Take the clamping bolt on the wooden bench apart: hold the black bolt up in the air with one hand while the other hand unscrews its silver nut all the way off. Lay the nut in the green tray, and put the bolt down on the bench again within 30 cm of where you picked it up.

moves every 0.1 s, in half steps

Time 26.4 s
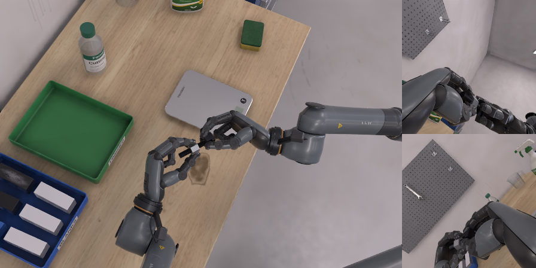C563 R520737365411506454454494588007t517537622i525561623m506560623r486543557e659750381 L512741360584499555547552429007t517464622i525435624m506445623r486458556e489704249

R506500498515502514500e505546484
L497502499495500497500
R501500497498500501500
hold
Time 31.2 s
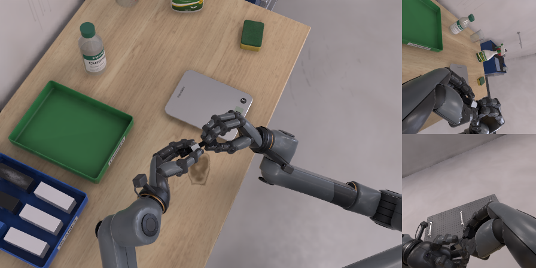C563 R521738365411495455480416550007t516537622i525560623m506561623r486543557e645793346 L512739360583500555545441433014t516467623i525436624m506437623r487460565e496761236

R502498499508500504500 L502498499492500494500t503473489i499514495m500512495r500500497
R502498499508500504500 L500500500492500496500t504476490i499515495r500500497
R501500502519500513500 L500500500482502489500t504478492m500508497r500500497
R501502502543500528500 L500500500457502472500t504485495i499512496m500506498r500500497
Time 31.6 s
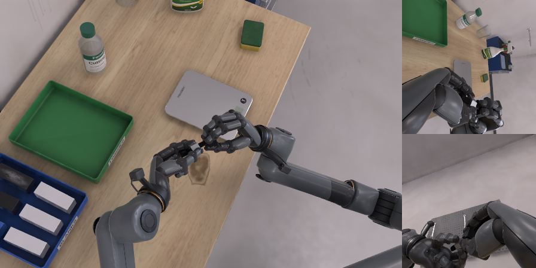C563 R521738365411494454487409539007t517537622i525560623m506560623r486543557e643792347 L512739360584499555539430440011t516466622i525436624m506439623r487460561e494757236

R499502503566500544500 L499500503434500456500r500500497
R499504503585498555500 L499500503415500445500t503483494e456382541
R499502504591498561500 L501500502410502442500t503480493i499514496m500506498r500499498
R497500505593498561500 L501500502418502446500t504477491i499515495m500507497r500499498
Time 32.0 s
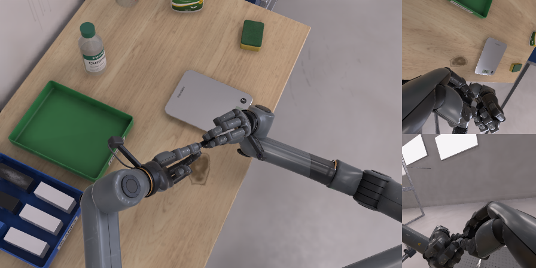C563 R521739365415488449526406480007t517537622i525560623m506560623r486543557e631782355 L512739361584499555504400493011t516466623i525437624m506440623r487459558e486735244

R497498503593498561500 L498500501429500455500m500508497
R496496501595498562500 L497498499442500462500i499514495m500507497r500499499
R496496501595498562500 L497498497446500463500t504478491e487504550
R497494503598500563500 L496500499434500456500t504479492i499513496m500506497r500499499
